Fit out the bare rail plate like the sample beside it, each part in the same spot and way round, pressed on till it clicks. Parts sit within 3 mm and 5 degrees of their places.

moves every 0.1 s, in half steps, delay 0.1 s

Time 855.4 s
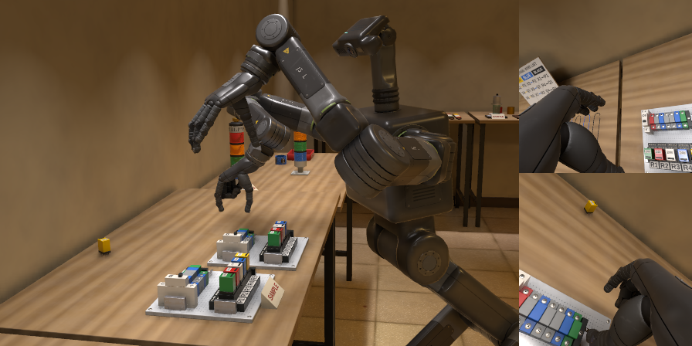C511 R477596615499600497404500529037t515511624i515583626m506544574r490541566l479539559e490534685 L485542521500600500597500525096t515512623i521394624m504394625r487393622l472396602e548545483

R376496491493524503500e492506484
R376498491493524505500
R378500490494524507500
R377500488492524507500
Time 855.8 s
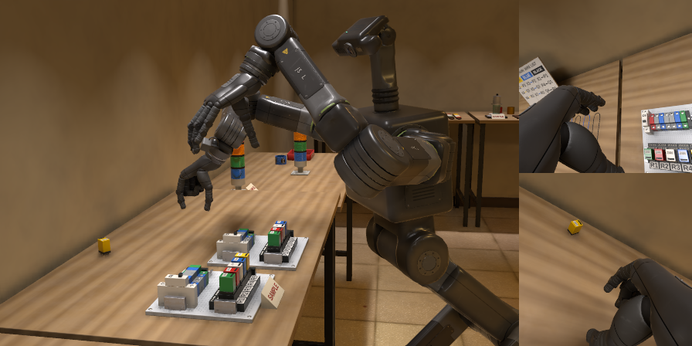C511 R451595612497600493411501545037t515511624i515583626m506544574r490541566l478539560e488536680 L484542521500600500597500525096t515512623i521394624m504394625r487393622l472396602e548545482

R375504489492524507500e483516445
R376506491494524507500
R375510489494526507500
R377518488494524507500
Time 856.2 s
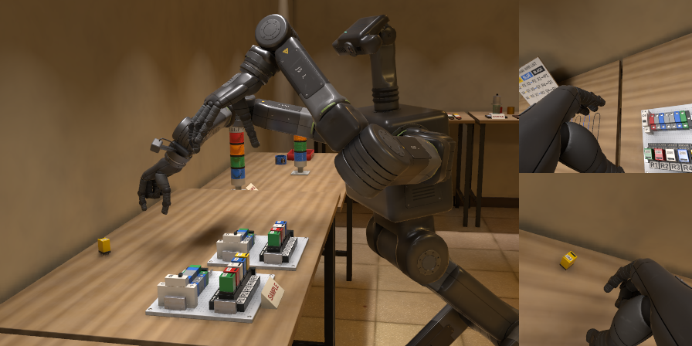C511 R424596609492599489420500560037t515511624i515583626m506544574r490541566l478539560e484541668 L485542521500600500597500525096t515512623i521394624m504394625r487393622l472396602e548544482

R386528489494522507500
R402538491496516506500
R429544494498510505500
R458544497
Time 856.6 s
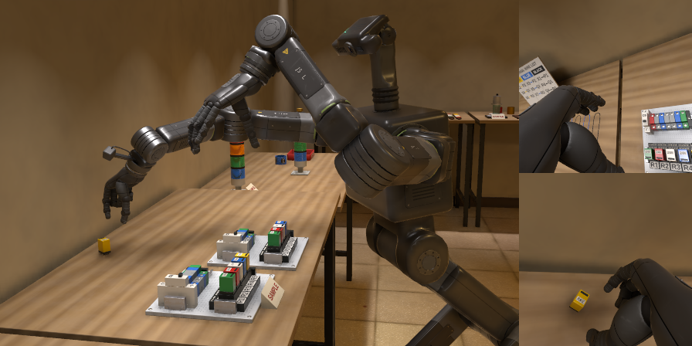C511 R402602607489598487429501570037t515511624i515583626m506544574r490541566l478539560e483550649 L484542521500600500597500525096t515512623i521394624m504394625r487393622l472396602e548544482

R482536498500502504500
R496518500
hold
hold
